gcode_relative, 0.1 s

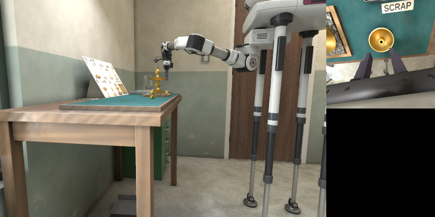R 757 -107 938, 0 1 -100, 18 -98 -1, 39. Base. Camera 478 1279 894, 21 -97 -12, -98 -22 0

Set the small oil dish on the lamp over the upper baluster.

G91 G1 X0.4 Y-0.4 Z-16.1
